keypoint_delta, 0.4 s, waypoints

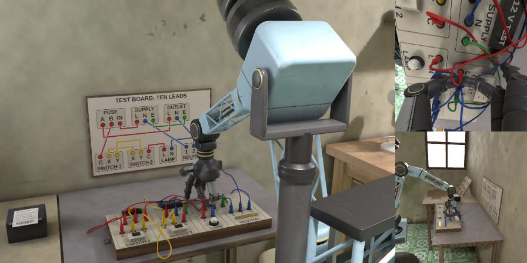R 28 633 1285, 1 100 0, -45 1 89, 4, tips 0 -16 159, 30 96 176, 0 11 161, -30 95 176. Camera 1519, 0 27 96, 100 0 0

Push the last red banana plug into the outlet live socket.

R499499500499500504503500496t500501497i500517491m500497495r500516491
